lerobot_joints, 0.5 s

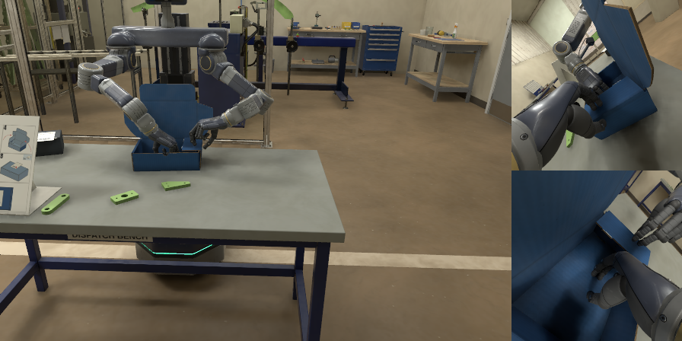R joints 3 84 -105 49 127 -65 -70, 506 63 19, -4 -11 -99, -28 96 -9, 31, tips 15 24 125, 24 69 125, 6 70 124, -10 40 66, -21 39 59. L joints 57 61 -69 70 114 -83 -78, 504 204 88, 4 -39 -92, -10 92 -39, 27, tips 15 -26 124, 24 -69 126, 7 -67 124, -10 -40 66, -21 -39 60. Torso joints 501. Base. Camera 1939 433 601, -92 -1 -40, -2 100 2
{"right_j1.pos": 2.5, "right_j2.pos": 83.7, "right_j3.pos": -104.6, "right_j4.pos": 48.8, "right_j5.pos": 127.3, "right_j6.pos": -64.7, "right_j7.pos": -69.8, "right_grip.pos": 32, "right_thumb_x.pos": 15.0, "right_thumb_y.pos": 23.7, "right_thumb_z.pos": 124.7, "right_index_x.pos": 23.8, "right_index_y.pos": 69.3, "right_index_z.pos": 125.3, "right_middle_x.pos": 6.4, "right_middle_y.pos": 69.5, "right_middle_z.pos": 124.4, "right_ring_x.pos": -9.6, "right_ring_y.pos": 40.4, "right_ring_z.pos": 66.1, "right_little_x.pos": -20.9, "right_little_y.pos": 38.6, "right_little_z.pos": 59.4, "left_j1.pos": 56.6, "left_j2.pos": 60.6, "left_j3.pos": -69.5, "left_j4.pos": 69.9, "left_j5.pos": 113.7, "left_j6.pos": -83.3, "left_j7.pos": -78.0, "left_grip.pos": 28, "left_thumb_x.pos": 15.1, "left_thumb_y.pos": -26.1, "left_thumb_z.pos": 124.0, "left_index_x.pos": 24.2, "left_index_y.pos": -69.1, "left_index_z.pos": 125.7, "left_middle_x.pos": 6.7, "left_middle_y.pos": -66.7, "left_middle_z.pos": 124.4, "left_ring_x.pos": -9.9, "left_ring_y.pos": -40.1, "left_ring_z.pos": 65.9, "left_little_x.pos": -21.1, "left_little_y.pos": -38.7, "left_little_z.pos": 60.0, "t1.pos": 500.7, "forward.pos": 0.0, "left.pos": 0.0, "turn_left.pos": 0.0}

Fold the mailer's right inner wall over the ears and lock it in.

{"right_j1.pos": 1.3, "right_j2.pos": 82.7, "right_j3.pos": -105.7, "right_j4.pos": 47.1, "right_j5.pos": 126.6, "right_j6.pos": -65.2, "right_j7.pos": -70.0, "right_grip.pos": 45, "right_thumb_x.pos": 15.0, "right_thumb_y.pos": 23.3, "right_thumb_z.pos": 123.9, "right_index_x.pos": 23.8, "right_index_y.pos": 74.2, "right_index_z.pos": 126.3, "right_middle_x.pos": 5.4, "right_middle_y.pos": 88.5, "right_middle_z.pos": 130.4, "right_ring_x.pos": -9.7, "right_ring_y.pos": 40.6, "right_ring_z.pos": 66.6, "right_little_x.pos": -20.6, "right_little_y.pos": 38.6, "right_little_z.pos": 59.4, "left_j1.pos": 55.3, "left_j2.pos": 58.2, "left_j3.pos": -71.5, "left_j4.pos": 68.1, "left_j5.pos": 112.7, "left_j6.pos": -80.8, "left_j7.pos": -80.7, "left_grip.pos": 24, "left_thumb_x.pos": 15.5, "left_thumb_y.pos": -30.3, "left_thumb_z.pos": 123.6, "left_index_x.pos": 23.7, "left_index_y.pos": -65.4, "left_index_z.pos": 124.7, "left_middle_x.pos": 5.7, "left_middle_y.pos": -66.5, "left_middle_z.pos": 124.5, "left_ring_x.pos": -9.9, "left_ring_y.pos": -40.2, "left_ring_z.pos": 65.6, "left_little_x.pos": -20.5, "left_little_y.pos": -38.8, "left_little_z.pos": 59.2, "t1.pos": 498.4, "forward.pos": 0.0, "left.pos": -0.1, "turn_left.pos": 0.0}
